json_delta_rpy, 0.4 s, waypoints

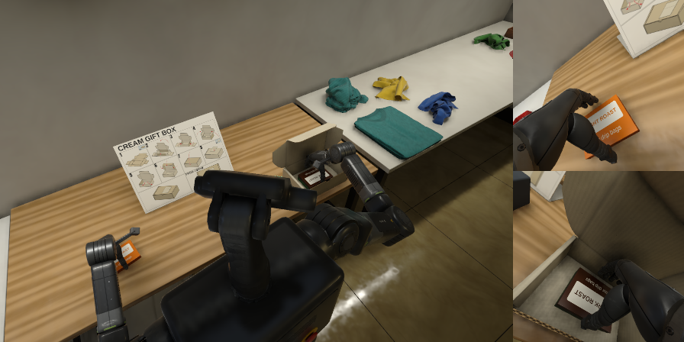R 380 -579 58, 2 0 -100, 99 -10 2, 90, tips 16 -6 124, 21 99 125, 4 99 125, -13 99 122, -28 94 108. L 535 236 36, 2 0 -100, -100 -10 -2, 96, tips 15 12 123, 21 -104 125, 4 -106 125, -13 -107 122, -28 -104 102. Base. Camera -169 88 943, 58 -39 -72, -59 -81 -4

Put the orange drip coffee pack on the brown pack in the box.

{"right": {"position": {"x": -17.8, "y": 2.1, "z": 52.6}, "rotation": {"roll": 0.0, "pitch": 0.1, "yaw": 0.0}, "grip": 0.99, "thumb": {"thumb_x": 0.0, "thumb_y": -6.1, "thumb_z": -1.0}, "index": {"index_x": 0.0, "index_y": 6.2, "index_z": -1.1}, "middle": {"middle_x": 0.0, "middle_y": 7.0, "middle_z": 0.0}, "ring": {"ring_x": 0.0, "ring_y": 7.7, "ring_z": 0.1}, "little": {"little_x": -0.5, "little_y": 11.4, "little_z": -5.3}}, "left": {"position": {"x": -0.2, "y": 0.3, "z": -19.2}, "rotation": {"roll": 0.0, "pitch": -0.1, "yaw": 0.0}, "thumb": {"thumb_x": 0.1, "thumb_y": 0.2, "thumb_z": 0.3}, "index": {"index_x": 0.0, "index_y": -1.8, "index_z": -0.3}, "middle": {"middle_x": 0.1, "middle_y": -0.2, "middle_z": 0.0}, "ring": {"ring_x": 0.1, "ring_y": -0.2, "ring_z": -0.1}, "little": {"little_x": -0.3, "little_y": 0.6, "little_z": 0.4}}, "base": {"forward": 0.0, "left": 0.1, "turn_left": 0.0}}
